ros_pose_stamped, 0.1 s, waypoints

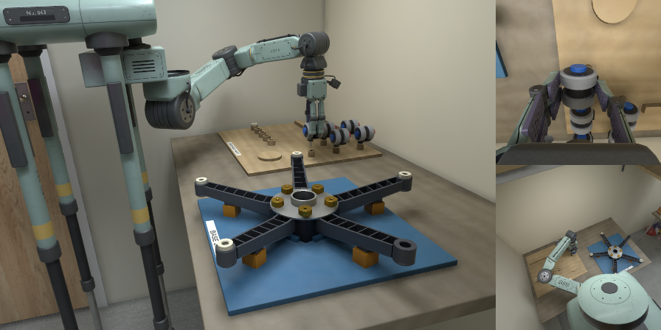R 654 -37 123, 0 3 -100, 4 100 3, 49. Base. Camera 181 -1066 419, 23 91 -35, 96 -26 -6
pose: {position: {x: 0.6538, y: -0.0366, z: 0.1229}, orientation: {x: 0.020, y: 1.000, z: 0.015, w: 0.002}}
gripper: {position: 0.0488}
base: {forward: 0.0000, left: 0.0000, turn_left: 0.000}

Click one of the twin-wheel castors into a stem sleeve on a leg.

pose: {position: {x: 0.5815, y: -0.0755, z: 0.1611}, orientation: {x: 0.196, y: 0.980, z: 0.011, w: 0.002}}
gripper: {position: 0.0397}
base: {forward: -0.0008, left: -0.0003, turn_left: 0.000}
